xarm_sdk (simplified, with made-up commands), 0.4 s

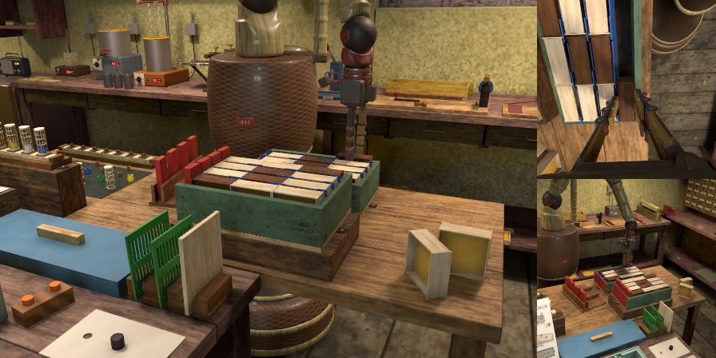R 432 362 854, 0 -1 -100, -99 15 0, 31. Base. Camera 1604 481 1211, -90 -26 -35, -27 96 -2
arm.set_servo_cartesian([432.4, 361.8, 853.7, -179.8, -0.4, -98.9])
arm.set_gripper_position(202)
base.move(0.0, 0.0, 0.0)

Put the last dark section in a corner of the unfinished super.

arm.set_servo_cartesian([431.4, 361.2, 851.2, -179.6, -0.2, -98.9])
arm.set_gripper_position(280)
